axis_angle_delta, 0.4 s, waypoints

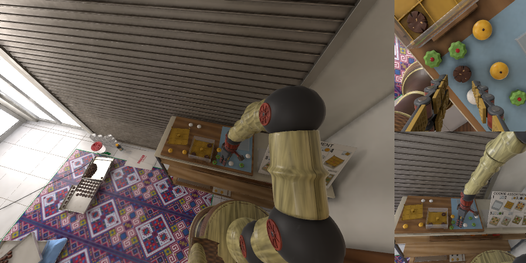R 430 66 72, -1 0 -100, 77 -64 -1, 39. Base. Camera 34 182 945, 56 9 -82, 15 -99 -1

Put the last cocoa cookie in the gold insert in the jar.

position: 0.0 -0.4 -2.3; rotation: -0.17 -0.41 -0.90 0.1
base: 0.0 0.0 0.0
